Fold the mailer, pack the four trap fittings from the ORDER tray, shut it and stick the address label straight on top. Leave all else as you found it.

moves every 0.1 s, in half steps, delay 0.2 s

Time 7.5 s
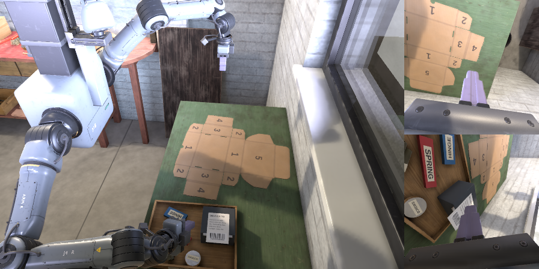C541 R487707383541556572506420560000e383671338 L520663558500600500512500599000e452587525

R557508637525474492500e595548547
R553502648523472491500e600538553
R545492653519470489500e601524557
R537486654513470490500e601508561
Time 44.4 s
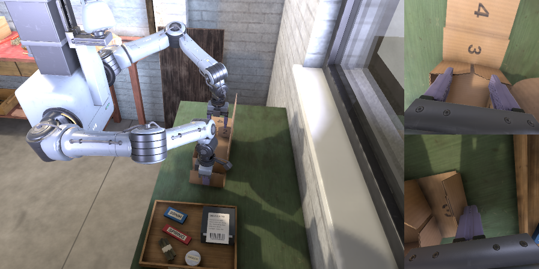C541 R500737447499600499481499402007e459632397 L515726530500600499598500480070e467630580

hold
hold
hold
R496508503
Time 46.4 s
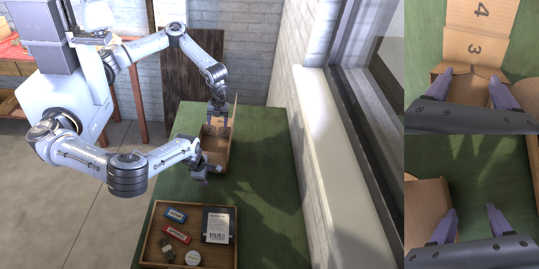C541 R502731454531591527482534408057e450634375 L515726530500600499598500480070e467630580

R489450449
R495458478499502496500
R505480538499502494500
R510504573499502492500e538498568
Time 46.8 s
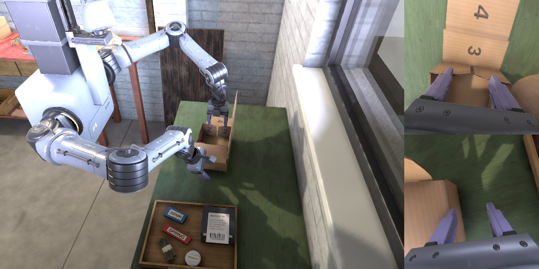C541 R502723454543587524482534408058e448631374 L515726531500600499598500480070e467630580

R510518573497502492500
R512520575494502497500
R510518573486500502500
R507516552476500505500
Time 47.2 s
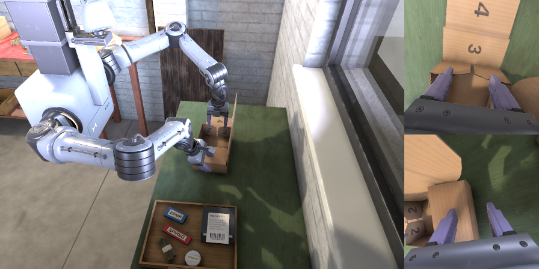C541 R505722465548585522482534408058e454630385 L515726530500600499598500480070e467630580

R501516524469500506492
R503520504465500507500
R503524494465500507486
R500528486473500506500
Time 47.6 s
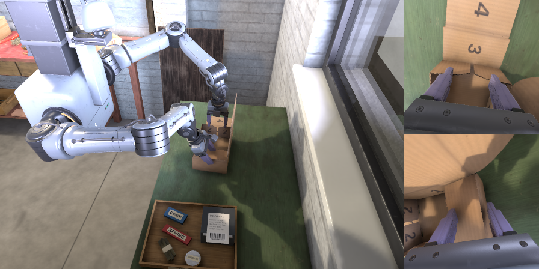C541 R507725477546589508481518403058e461630407 L515726530500600499598500480070e467630580

R496532482482500502484e501508538
R493536479486500502500
R493536479486500504490
R493534481488500504500
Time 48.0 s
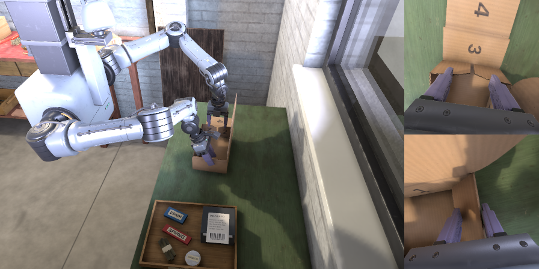C541 R508731474543590489481497402040e462631421 L515726530500600499598500480070e467630580

R491536477488500504490
R491532477490500503484
hold
R491536481
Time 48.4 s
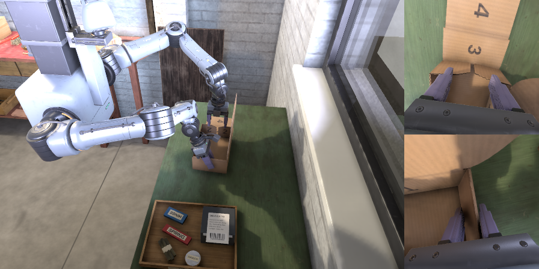C541 R508735473542589484482491402029e462633424 L515726530500600499598500480070e467630580

R491544481
R491550481
R492556483488502504500
R490550483
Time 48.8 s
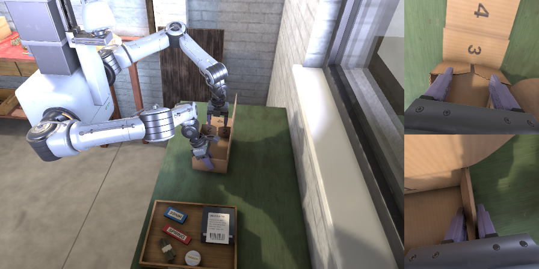C541 R507736472542590486482493402024e462634422 L515726530500600499598500480070e467630580

hold
hold
hold
R490532489490500501494
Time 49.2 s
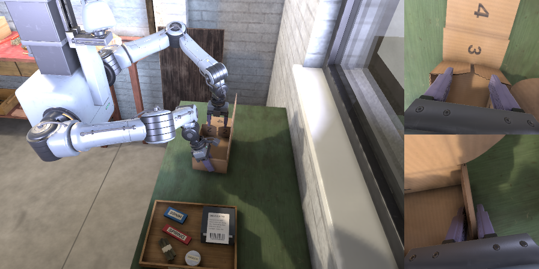C541 R508739472542590485481492402021e462636423 L515726530500600499598500480070e467630580

hold
hold
hold
hold
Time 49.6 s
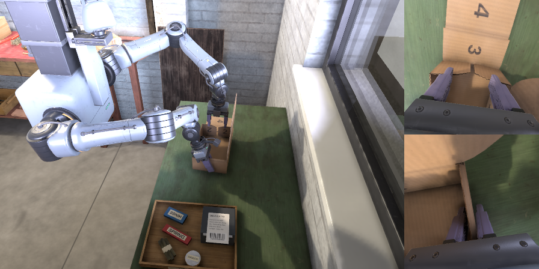C541 R507739471540590483481490402020e462636424 L515726530500600499598500480070e467630580

hold
hold
hold
hold
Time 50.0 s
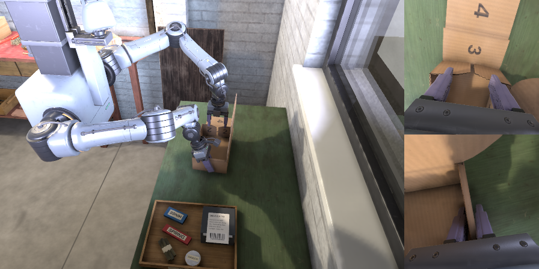C541 R507739471540590482480489403019e462636424 L515726530500600499598500480070e467630580

hold
R493532495
R493536495
hold
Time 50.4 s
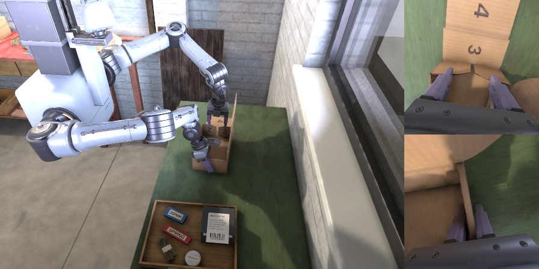C541 R507739471539590482480489403018e462636424 L515726530500600499598500480070e467630580

hold
hold
hold
hold
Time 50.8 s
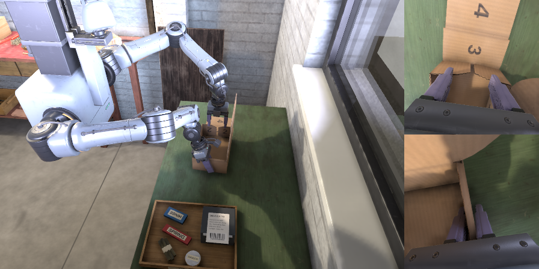C541 R507740471538591482480489403018e462637425 L515726530500600499598500480070e467630580

R495536497
R495540497
hold
R495538495495496491507
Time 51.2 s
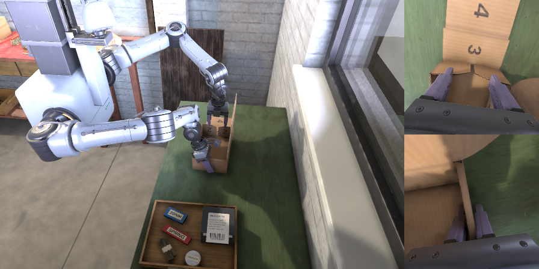C541 R507740471537591482480489403019e462637425 L515726530500600499598500480070e467630580

hold
hold
hold
hold
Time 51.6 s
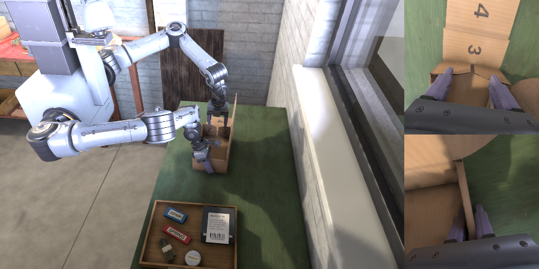C541 R507741471537591482480489403019e463637425 L515726530500600499598500480070e467630580

hold
hold
R495536497 L493496507
R495540497 L494474517500506502500
L497472537500526500500e484476518
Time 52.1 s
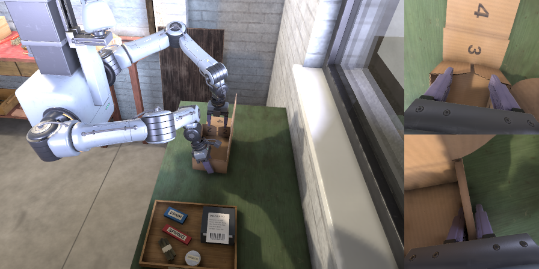C541 R507741471537591482480489403019e463638425 L515726530500600499598500480070e467630580

R497536496 L499484553500546500483e479480527
R500526498 L500500561500556500500e481486525
R502516498495494491500 L502508560500558500460e481492525
R504514499 L502510560500558500460
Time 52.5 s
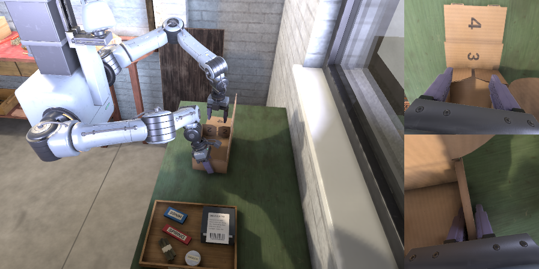C541 R507741471536591482480489403019e463638425 L515721538500600500593500462070e463626584

L503512562500556500460
L506516560500556500464
L508522557500558500500e493520519
L509528553500558500500e493530521
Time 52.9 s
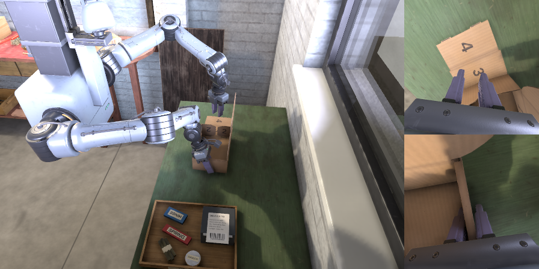C541 R507741471536591482481489402018e462638425 L516723551500600499568500426022e459626590

L511534551500556500500e496528515
L516538546500558498500e501532508
L516542542500558498500e503528504
L516544540500558500500e506530499
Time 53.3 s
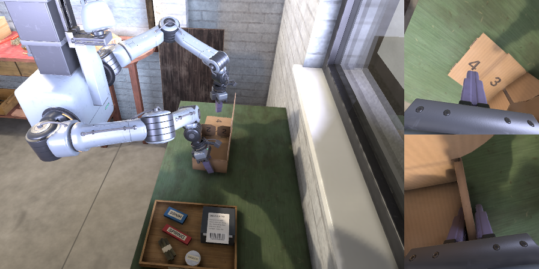C541 R507741471536591482481489402018e463637425 L519728563499600499530500405000e458630594

L515544536502552500500e508532497
L509542519502532498500e507524495
L502536502500512500500e506522497
L499526496
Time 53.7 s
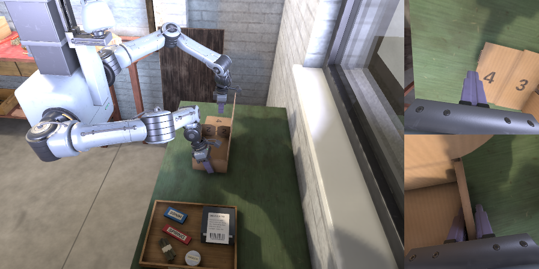C541 R507741471536591483481489402018e463638425 L522737572499600500488500401000e459637594

L497520494
L496510488e500510502
L496502482e499514504
L496494486e498506502
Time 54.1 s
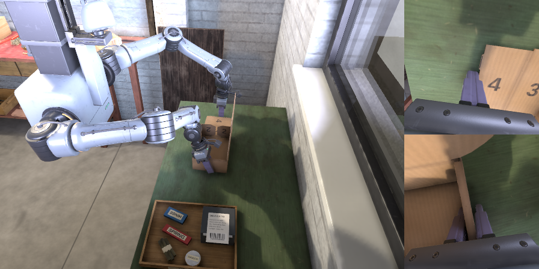C541 R507741471536591483481489402018e463637425 L523743572499600500483500402000e460641593

L496486486e498494502
L496480484e497486505
L496476482
L495468478
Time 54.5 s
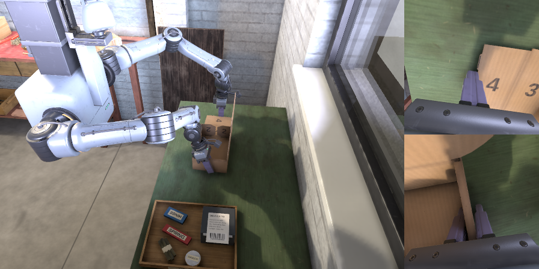C541 R507741471536591483482489402018e463637424 L523742571500600501483501401000e460642593

L494460475
L494460469e498472498
L492464459
L490474441
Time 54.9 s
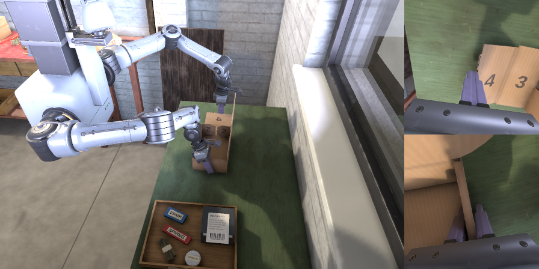C541 R507741471537591483482489402018e463637424 L522735569500600501483501401000e459638594

L485488423
L483504407496502501500
R501514496 L483510420
L490524457
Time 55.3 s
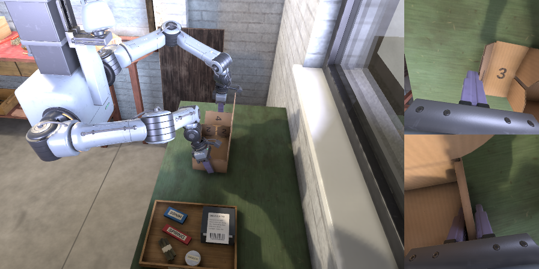C541 R507741471537591483482489402018e463637424 L520728558500600501483500401000e460634591

L498538500498500500530
L504544542
L507542564500500500540
L506538560500500500540
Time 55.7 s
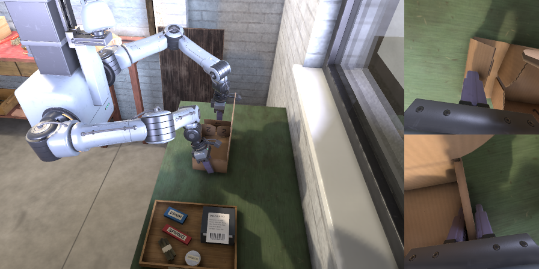C541 R507741471537591483482489402018e463638425 L519733548500600500483500401000e463637588

L506532546500500500540
L503520524500500500540
L501506508500500500540
L500500500500500500540
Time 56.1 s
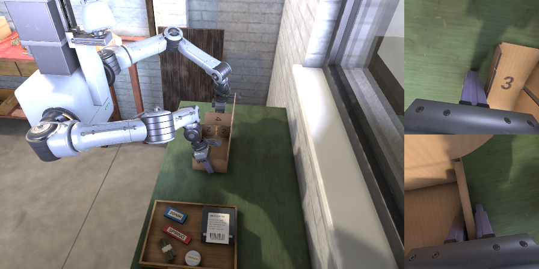C541 R507741471537591483482489402018e463638425 L521741561500600499483499401000e461641591

L498500500502500500531
hold
hold
L498502498
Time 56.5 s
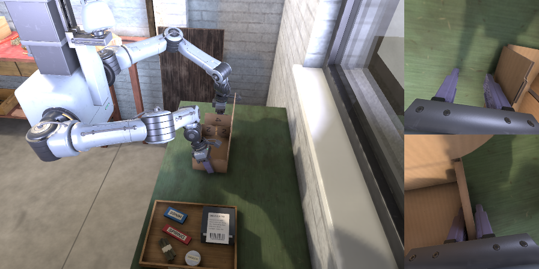C541 R507741471537591483482489402018e463638425 L521742562500600500483500401056e461641591

hold
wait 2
R502514498495496491500 L492510499
R500514500495494491500 L486516500500498500500e497502505
L485512492e498496502
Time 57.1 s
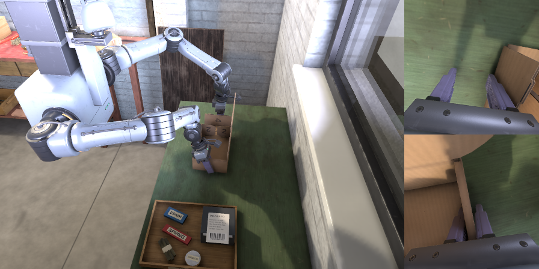C541 R507741471537591483482489402018e463638425 L521742562500600500483500401058e461641591

R500516500 L490504485498500500500
L496496486494500501500
L496490488486500504500
L496486486478500505500
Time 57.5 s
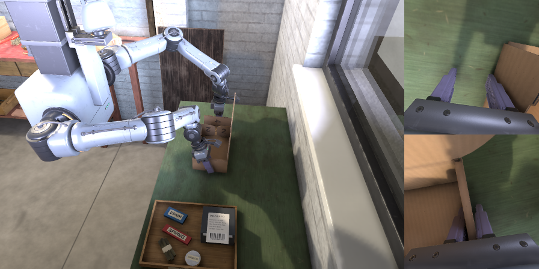C541 R507741471537591483483489402018e463637424 L519743561500600500484500401057e461641592

L496482482474500504500
L495478476469500496500
L496476472468498488500
L495472462470496484500
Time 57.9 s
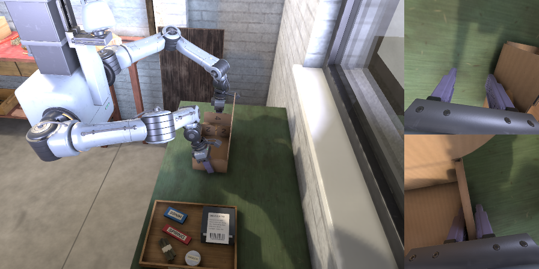C541 R507741471537591483483489402018e463637424 L519740560498599485485485402056e458641595

L496470454471494480500
L494472444479492477500
L492476443489490475500
L492476445494490473500
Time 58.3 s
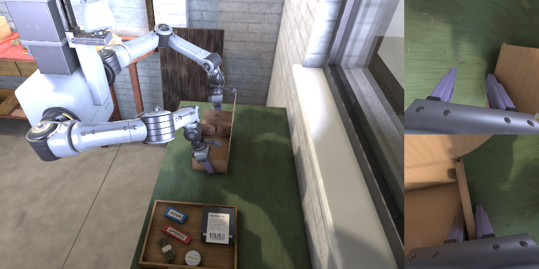C541 R507741471537591483483489402018e463637424 L519733554512593465485467407058e447643606

L494478454497492476500
L501464506498496486500
L509450551497498494500
L503458522497498496500
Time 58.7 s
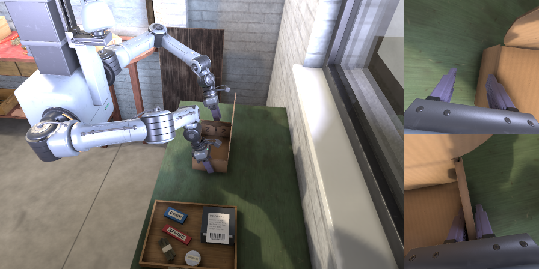C541 R507741471537591483483489402018e463637425 L517728543530588463485466407058e440644612

L493480461499498494500
L488504429499498492500e517496492
L486518427499498492500
L485520423505498495500
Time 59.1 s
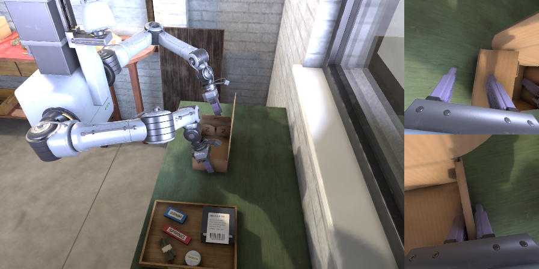C541 R507741471537591483483489402018e463637424 L518720543535586463485466407058e436643615

L484518426512500498500
L489516449522500497500
L493516477532500496492e559480447
L501518494536500495500
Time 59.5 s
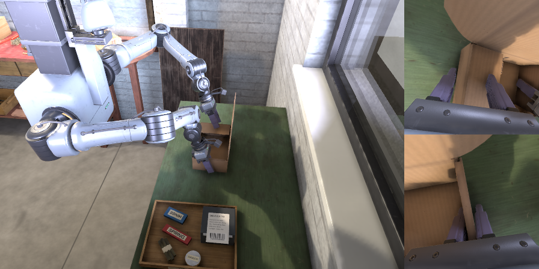C541 R507741471537591483484489402018e463637425 L515724527539586468485472405058e444643609

L506524503536500495486
L506528511528500496500
L502530516518500498482
L499536520516500498500
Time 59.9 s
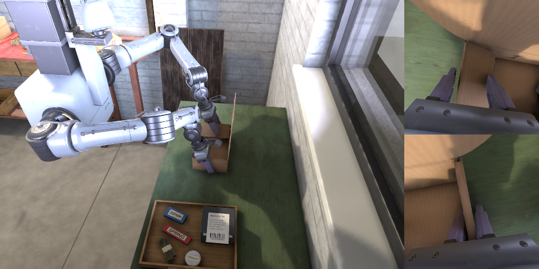C541 R507741471537591483484489402018e463637425 L516728526543590491484497401056e457639597

L499538520514500498489
L499534520512500498500
R500516498495498491518 L499534522512500500484
L499532522
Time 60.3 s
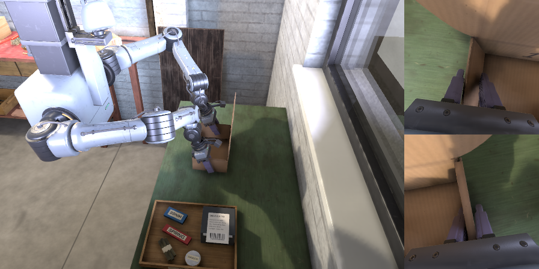C541 R507741471537591483484489402018e463637425 L517734529545589499484507402031e460641593

hold
hold
hold
R498518500499500490500
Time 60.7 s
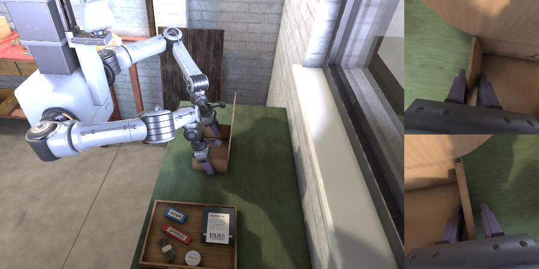C541 R507741471537591482484488402036e462637425 L517735529545589499484507402025e460642593

L496524517
L496532517
L496540517
L496548515
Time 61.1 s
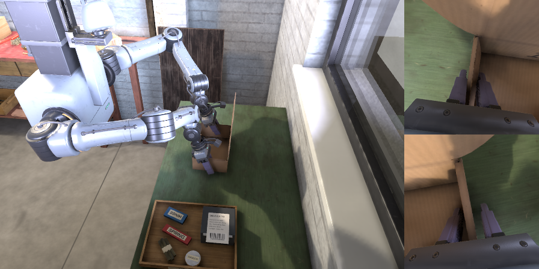C541 R507741471538591482484488402036e462637425 L517735530545589499484508402021e460642593

L494548515510498501505
L494540513510498501504
hold
hold
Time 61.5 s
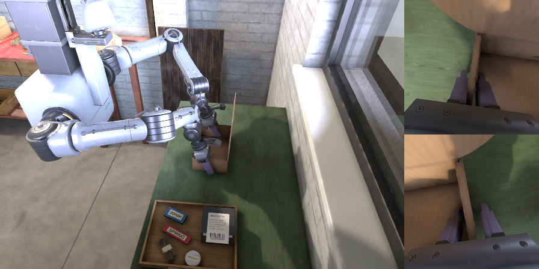C541 R507741471538591483484488402036e462637425 L518738530545589500485508402020e460644593

hold
L493528509506502499500
hold
hold
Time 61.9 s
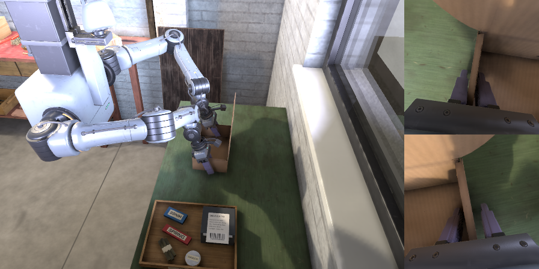C541 R507741471538591483484488402036e463637425 L518739531544590503485510402018e462644591

hold
hold
hold
hold
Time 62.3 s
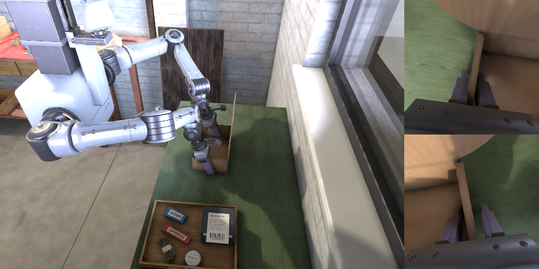C541 R507741471538591483484488402036e463637425 L518739531544590503485511402018e462644591

hold
hold
hold
hold
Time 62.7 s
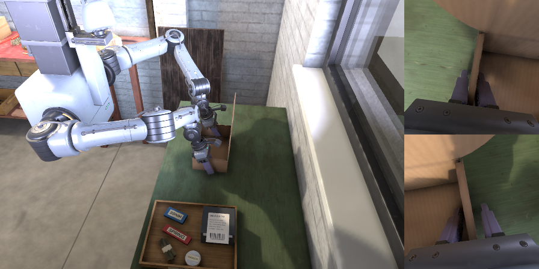C541 R507741471538591483484488402036e462637425 L518739531543590504486511402017e462644590

L493534505
L493540505
hold
L495538505
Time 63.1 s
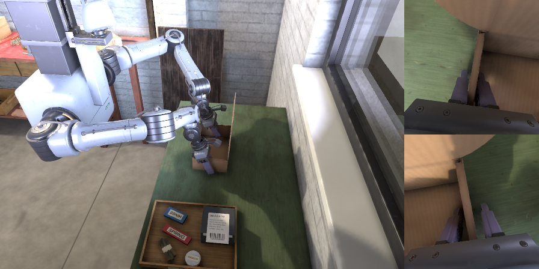C541 R507741471538591483484488402036e462637425 L517740531543590504486511402018e462644590

Le502512500
hold
hold
hold
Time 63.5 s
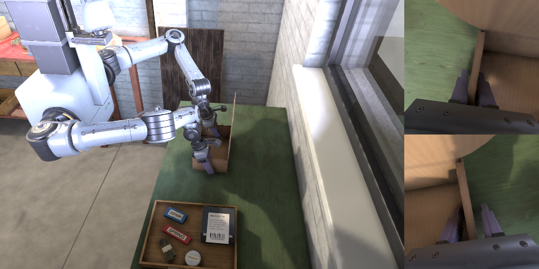C541 R507741471538591483484488402036e462637425 L517740531542591504485511402018e462643590

hold
hold
hold
hold
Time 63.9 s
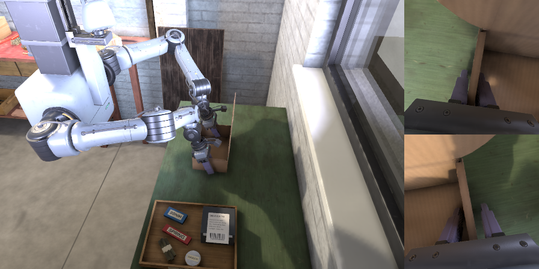C541 R507741471538591483484488402036e463637425 L517740531542591504486511402018e463643589

hold
L497534505
L497538505
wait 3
L497540505
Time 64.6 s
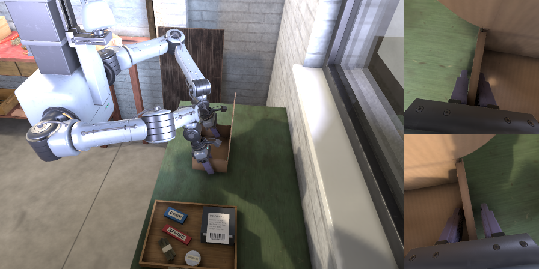C541 R507741471538591483484488402036e462637425 L517741531542591504486511402018e463643589

hold
hold
hold
L497542505
L497544505
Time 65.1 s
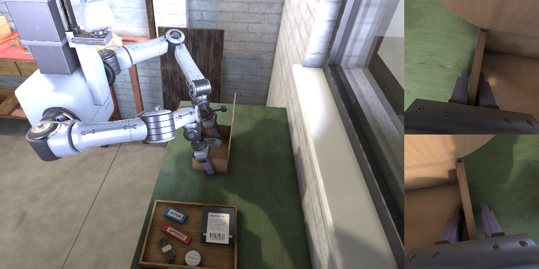C541 R507741471538591483484488402036e462637425 L517741531541591504486511402018e463643589

hold
L497544505
hold
hold
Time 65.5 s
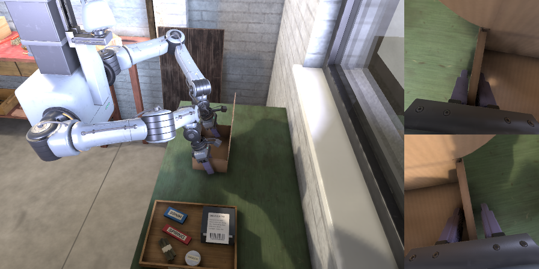C541 R507741471538591483484488402036e463637425 L517741531541591504486511402018e463644589

hold
hold
hold
L497544505
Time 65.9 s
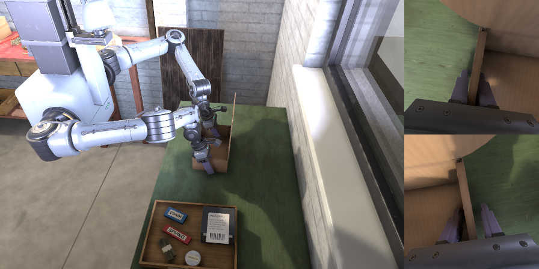C541 R507741471538591483484488402036e463637425 L517741531541591504486511402018e463644589

L499546504
hold
hold
L499546504501506490509
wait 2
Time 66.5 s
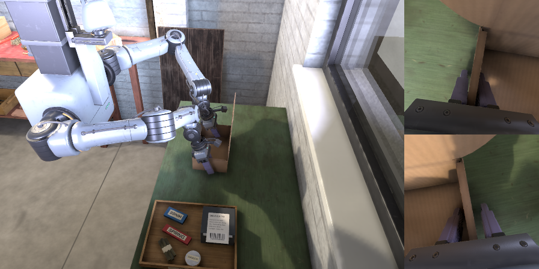C541 R507741471538591483484488402036e463637425 L517741531540591504486511402018e463644589

hold
hold
hold
hold
hold
